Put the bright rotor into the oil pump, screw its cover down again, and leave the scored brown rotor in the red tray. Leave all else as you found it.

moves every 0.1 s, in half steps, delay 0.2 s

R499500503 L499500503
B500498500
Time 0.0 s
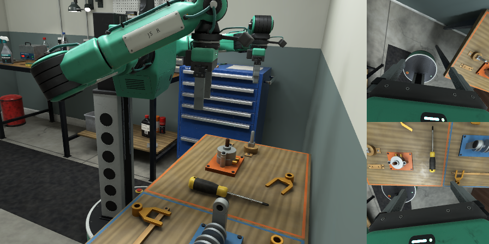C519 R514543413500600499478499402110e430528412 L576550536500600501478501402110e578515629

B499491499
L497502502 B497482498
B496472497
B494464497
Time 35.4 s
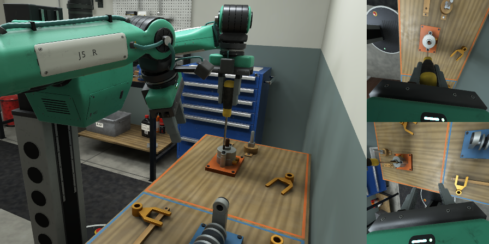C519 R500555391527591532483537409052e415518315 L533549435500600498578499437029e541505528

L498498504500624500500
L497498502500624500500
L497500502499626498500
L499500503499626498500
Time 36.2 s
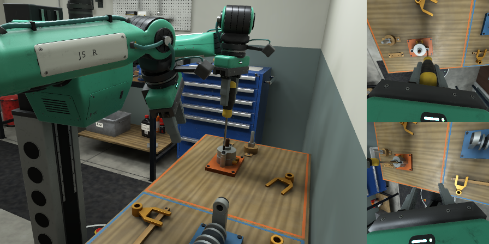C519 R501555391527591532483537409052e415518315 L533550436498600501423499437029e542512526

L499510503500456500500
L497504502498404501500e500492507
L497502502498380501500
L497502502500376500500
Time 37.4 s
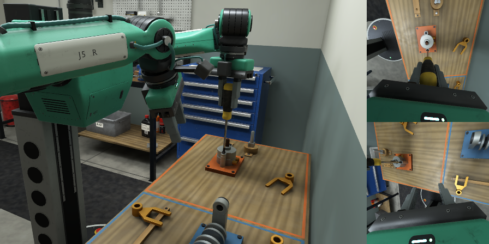C519 R500555391527591532483537409052e415518315 L533552435501600498590499456029e541506529

L498502504500374500500
L498502504499374503500
L498502504499374503500e495478496
L498502504501376502500
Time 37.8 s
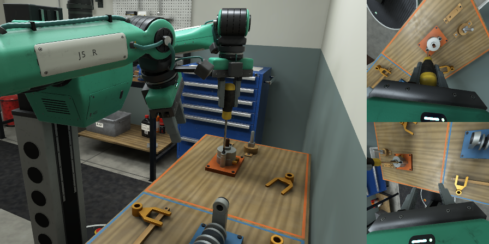C519 R500555391527591532483537409052e416518315 L533552435502600499590499543029e540502529

L498502504501374502500
L498502504501374502500
L498500504501374502500
L498500504501374502500
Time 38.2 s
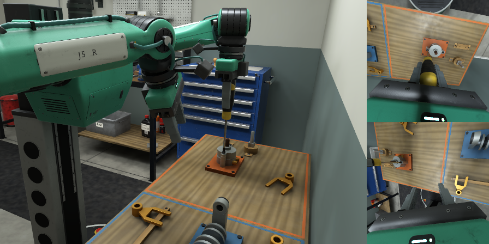C519 R500555391527591532483537409052e415518315 L533552436503600501523499597029e539497528

L497500502501374502500e491474494
L497500502501384502500
L495502503500426500500
L498502504500470500500
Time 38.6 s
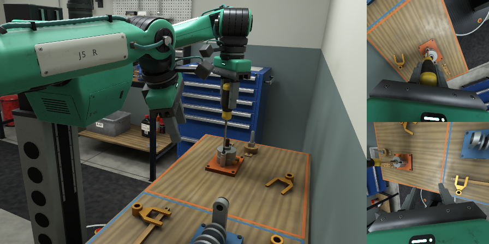C519 R500555391527591532483537409052e416518315 L533551436501600502439499579029e537491527

L498502504
hold
L498500504
L498492504499498503500
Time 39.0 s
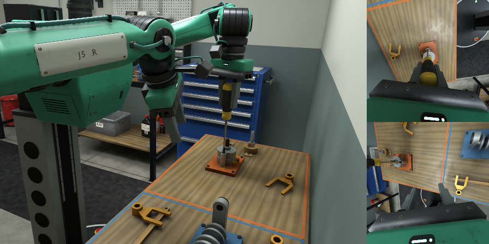C519 R500555391527591532483537409052e416518315 L533551436501600502429499571029e537490527

L498482504499502503500
L497482502500544500500
L498492501499594498500
L499498503499620498500
L499498503500624500500
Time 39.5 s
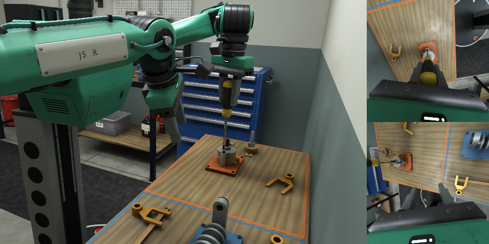C519 R500555391527591532483537409052e415518315 L533549436501600502444499583029e537492528

L499498503499624498500
L498498501499626498500e506522498
L499498503499624498500
L499496503499624498500
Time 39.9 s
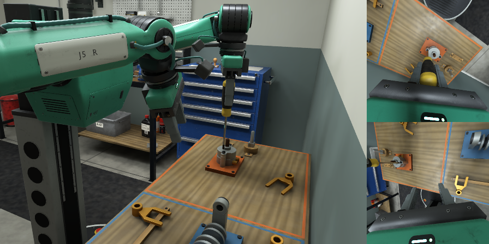C519 R501555391527591532483537409052e415518315 L533549436502600500530499595029e539497528

L499498503499624498500
L498498501500624500500
L498498501502624499500
L497498502499624498500
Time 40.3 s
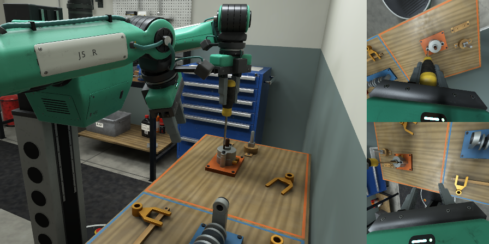C519 R500555391527591532483537409052e415518315 L533549436502600498594499535029e540502529

L497498502499626498500e503518498
L498498504500624500500
L498498504500624500500
L498498504500624500500
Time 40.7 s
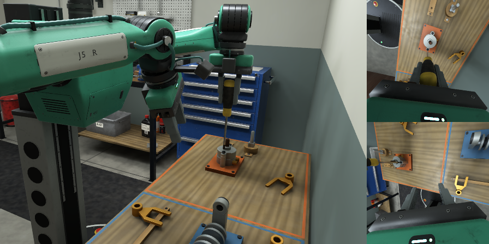C519 R500555391527591532483537409052e415518315 L533549435500600498586498449029e541506528

L499498503499622498500
L499498503499624498500
L498500504499626498500
L498500504502624499500e501512490
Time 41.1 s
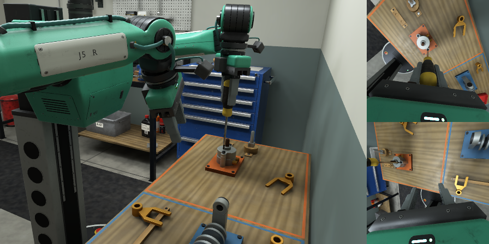C519 R501555391527591532483537409052e415518315 L533549435498600498514498401029e542511527

L497500502502626499500
L497502502500614500500e497480495
L498508504499574498500
L500510504499522498500
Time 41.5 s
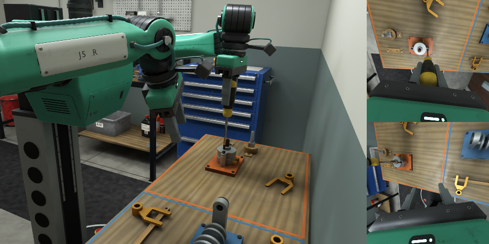C519 R501555391527591532483537409052e415518315 L533550435498600501431499427029e542511526

L499510503500460500500
L498504501499412503500e499492503
L498502501498386501500
L497502502500376500500
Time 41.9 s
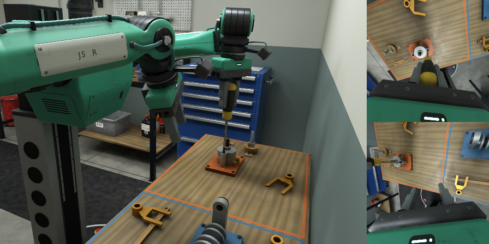C519 R500555391527591532483537409052e416518315 L533551436498600501430499428029e541509527

L498502501500372500500
L498502501499372503500e497482502
L499502503498374501500
L499502503498374501500
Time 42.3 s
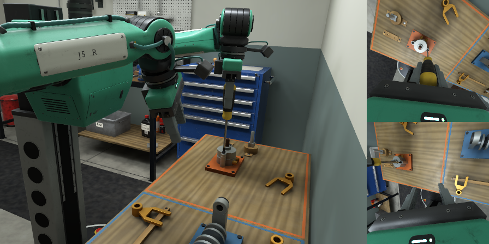C519 R500555391527591532483537409052e415518315 L533551435499600499510499401029e541505528

L499502503498374501500
L499502503500372500500
L499502503500374500500
L499502503500374500500e493474497
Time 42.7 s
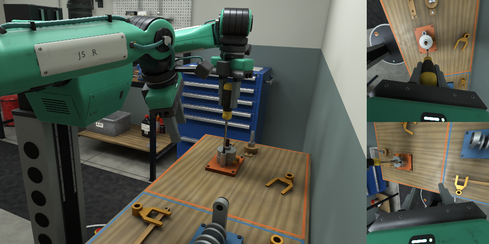C519 R500555391527591532483537409052e415518315 L533551435500600498584499446029e540501529

L499502503500376500500
L498502504500374500500
L498502504500374500500
L498502504499372503500
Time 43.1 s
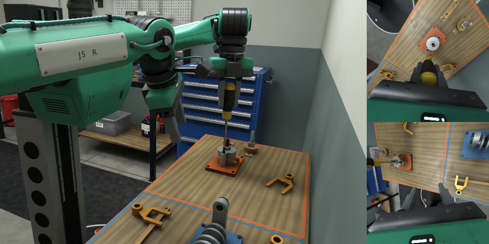C519 R500555391527591532483537409052e416518315 L533551435502600499595498532029e539496529

L498502504499374503500e490472492
L498502504501374502500
L497502502501372502500
L497502502501372502500
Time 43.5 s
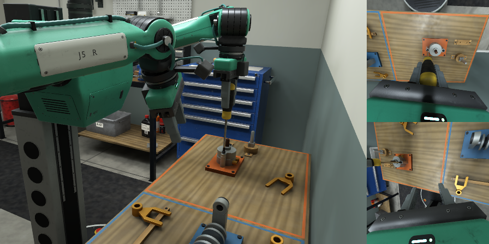C519 R501555391527591532483537409052e416518315 L533551436502600500534499594029e536490528

L497502502501374502500
L498500504500382500500
L498492504498424501500
L498482504500478500500
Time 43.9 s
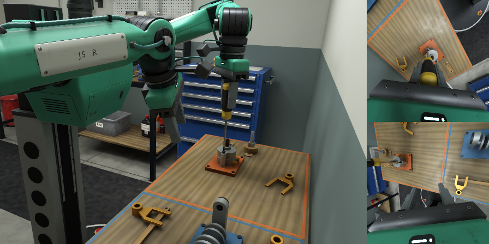C519 R500555391527591532483537409052e416518315 L533551436501600502447499585029e534484527

L497482502500544500500
L497492502500596500500
L499498503500620500500e513528501
L502498503500624500500
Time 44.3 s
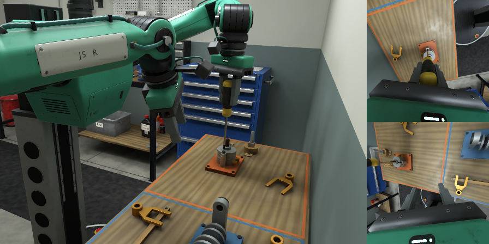C519 R500555391527591532483537409052e416518315 L533549436501600502448499585029e534485527

L499498503499624498500
L497498502499624498500
L498498501499624498500
L498498501500624500500
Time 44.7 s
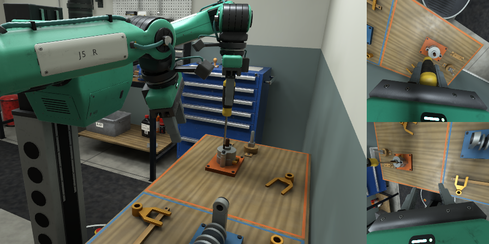C519 R501555391527591532483537409052e415517315 L533549436502600501533499594029e537491528

L499498503500624500500e508528502
L499498503500624500500
L498498504499626498500
L497498502499626498500
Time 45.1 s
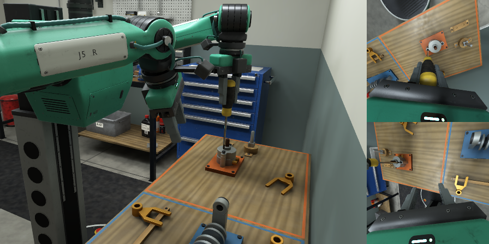C519 R501555391527591532483537409052e415518315 L533549435502600499594499533029e539497529

L497498502500624500500e505522497
L498498501500624500500
L498498501500626500500
L498498504499626498500
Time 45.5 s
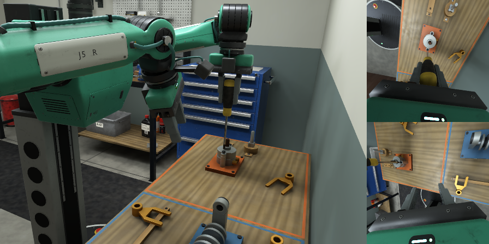C519 R500555391527591532483537409052e415518315 L533549435500600498585499447029e540502529

L498498504499626498500
L498498504500624500500e503516493
L498500504502624499500
L498500504499626498500
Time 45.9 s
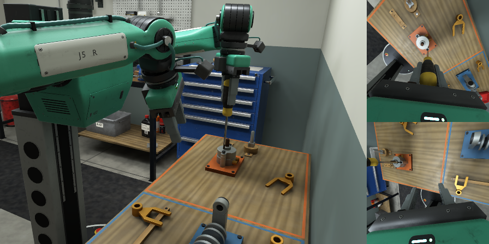C519 R500555391527591532483537409052e415518315 L533549435498600498511498401029e541506528

L498500504499626498500
L498500504500616500500
L499498503502576499500
hold
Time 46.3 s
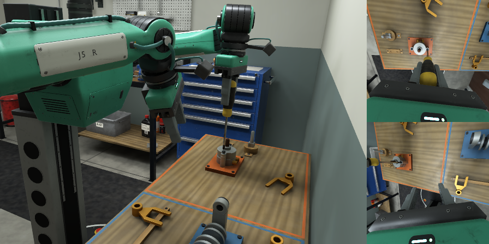C519 R500555391527591532483537409052e415518315 L533549436498600500429499429029e541510527

hold
hold
L497498502498500501500
hold
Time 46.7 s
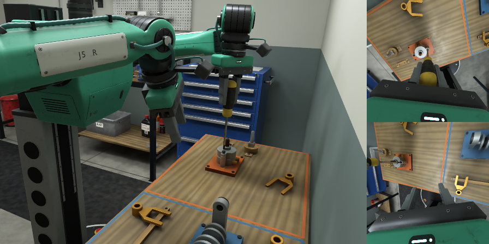C519 R500555391527591532483537409052e415518315 L533549436498600502415499447029e541510526

L499504503
L499510503499496498500
L499512503499468498500
L498506501500426500500
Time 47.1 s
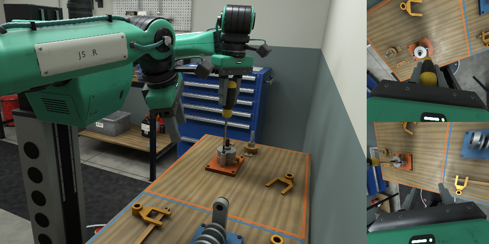C519 R500555391527591532483537409052e415518315 L533551436498600501416499446029e542511526

L498500501498396501500e499488506
L498500501498382501500
L498500501498378501500
L498500501498374501500
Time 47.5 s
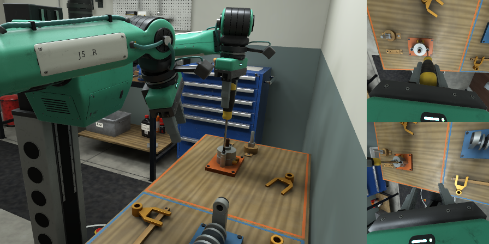C519 R500555391527591532483537409052e415518315 L533551436498600500466499406029e541509527

L499500503498374501500
L499500503498376501500e497482502
L499500503498376501500
L498500501499376503500
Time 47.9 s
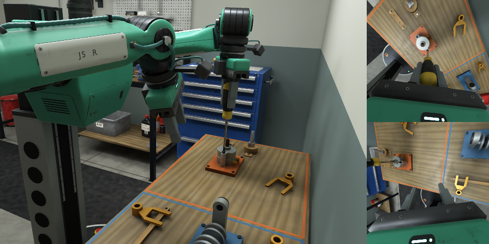C519 R500555391527591532483537409052e415518315 L533551435500600498553499415029e541505529

L499500503501376502500
L499500503501376502500
L499500503500376500500e494476499
L498500504500374500500
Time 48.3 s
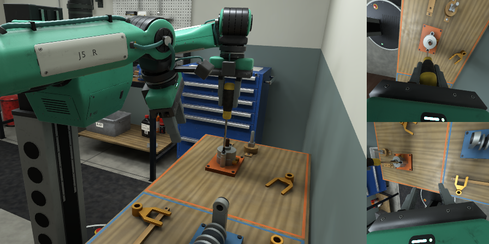C519 R500555391527591532483537409052e415518315 L533551435501600499599499488029e540501529

L498500504500374500500
L499500503498376501500
L499500503499374503500e492474495
L498500504499376503500
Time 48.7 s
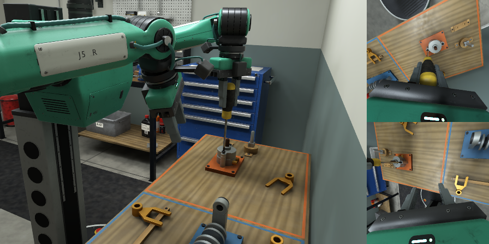C519 R500555391527591532483537409052e416518315 L533551436502600499571499571029e539496529

L497500502500378500500
L497500502500376500500
L497500502501376502500
L498500501499374503500
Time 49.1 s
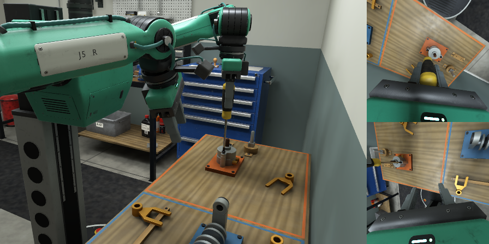C519 R500555391527591532483537409052e415517315 L533551436502600501490499599029e537490528

L498500501498402501500
L497500502498450501500
L497500502500486500500
hold
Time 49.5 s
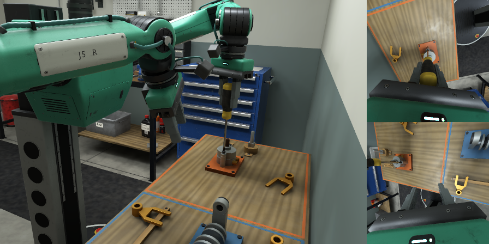C519 R500555391527591532483537409052e415517315 L533551436501600502430499572029e535486527

hold
L498490504498498501500
L498482504498496501500
L499476503498502501500
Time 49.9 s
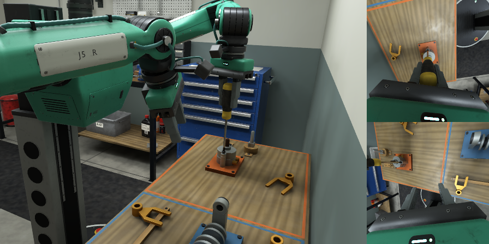C519 R500555391527591532483537409052e415517315 L533551436501600502429499570029e535485527

L499478503500512500500
L499476503500536500500
L501474502500562500500e501504497
L501476502498588501500e504512500
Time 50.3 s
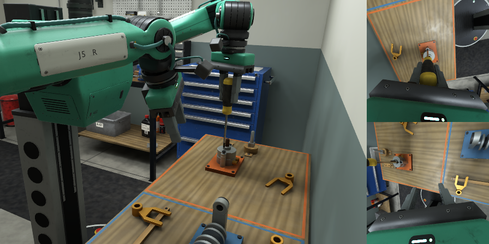C519 R500555391527591532483537409052e415517315 L533546436500600502437499577029e535485528

L501478502498604501500e508520497
L502482503500614500500e510524496
L504484507500614500500e509524499
L506488513498616501500
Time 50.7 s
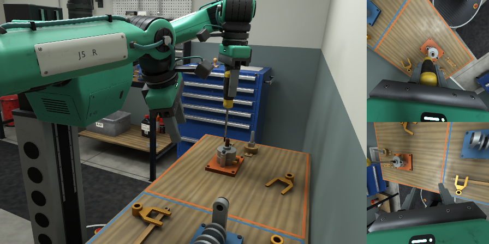C519 R500555391527591532483537409052e415518315 L534542436500600501502499600029e536488528

L508492521499614503500
L511496529500614500500
L513498532500616500500
L510498531498614501500
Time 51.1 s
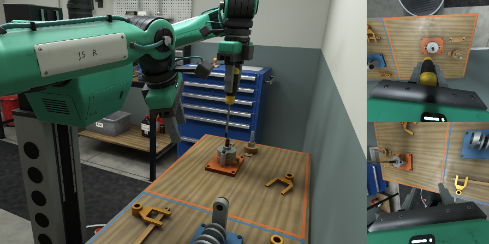C519 R501555391527591532483537409052e416518315 L536541439500600501575499566029e538493531

L511498533499614503500
L511498533498616501500e506522525
L513498535498616501500
L508500531498616501500
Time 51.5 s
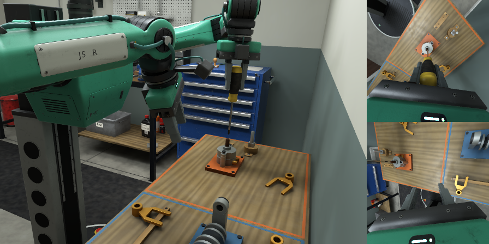C519 R501555391527591532483537409052e415518315 L539541445499600501599501489029e540499537

L505504527500616500500
L503508517498616501500
L500512512498616501500
L498514508498614501500e504522502
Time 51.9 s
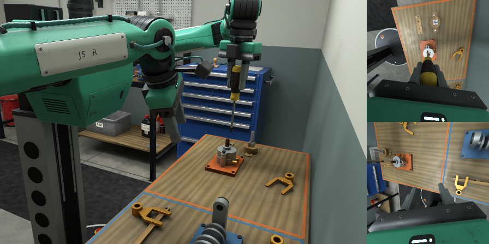C519 R500555391527591532483537409052e415518315 L540542450499600501559501419029e541505541

L497516507497614499500e499496506
L499516506497614499500e499494506
L499514506498614501500e502510499
L499514506498610501500e503520498
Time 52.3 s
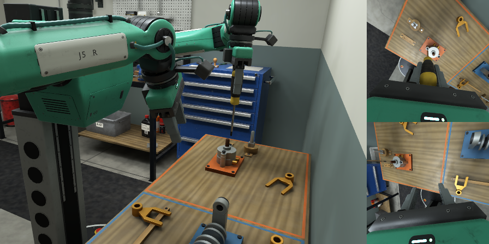C519 R500555391527591532483537409052e415518315 L540545451499600500481500402029e541506542

L499514506497600499500
L499510506497578499500
L498506504500552500500
L499502503500526500500
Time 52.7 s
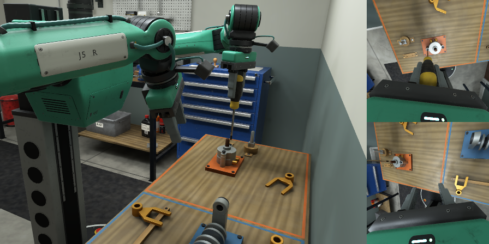C519 R501555391527591532483537409052e415518315 L540549452498600500422499438029e541510543

hold
hold
hold
hold
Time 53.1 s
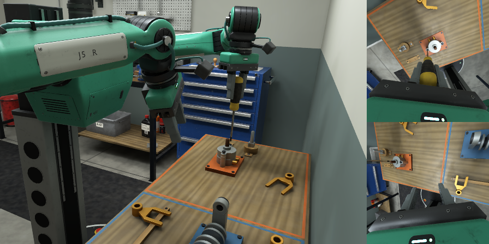C519 R500555391527591532483537409052e415518315 L540549452498600501415499447029e542511543

hold
L498496504
L499496506
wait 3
L497506502
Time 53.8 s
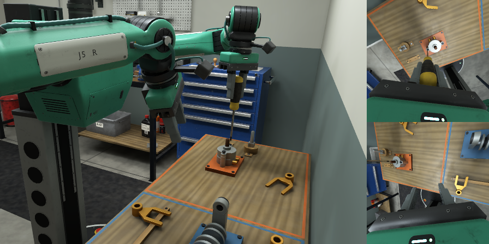C519 R500555391527591532483537409052e415518315 L540549452498600501415499447029e542511543

L497512502
L497512502
L499510503
L499512503
L499514503500492500500
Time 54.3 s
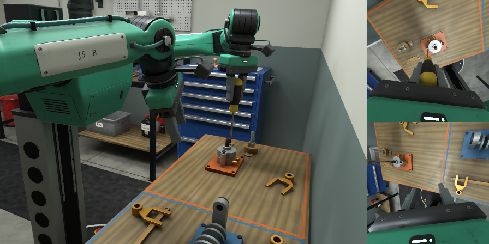C519 R501555391527591532483537409052e415518315 L540551452498600501415499447029e542512543

L499512503500450500500
L499512503501406502500
L499512503501382502500
L499510503501376502500e498488504
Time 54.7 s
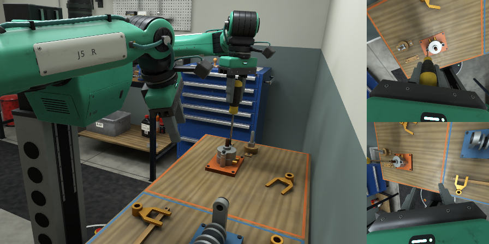C519 R500555391528591532483537409052e415518315 L540552452498600500430499429029e542512544

L499508503501374502500
L499508503501372502500
L499508503501374502500
L499508503501374502500
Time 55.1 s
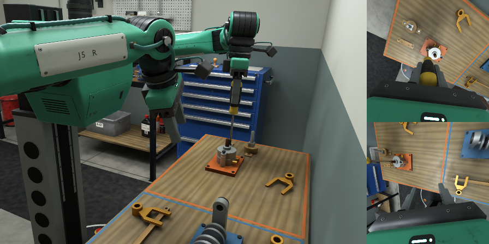C519 R500555391527591532483537409052e416518315 L540552452498600498510499401029e541509545

L499508503500376500500
L499508503502374499500e497482499
L499508503503374501500e496476498
L499508503501374502500
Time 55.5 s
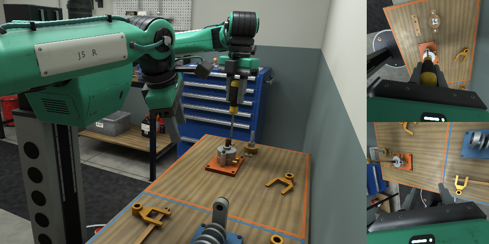C519 R500555391527591532483537409052e416518315 L540552452499600497584499446029e540506545

L499508503500374500500
L498508504500376500500
L499508503501374502500
L499508503501374502500
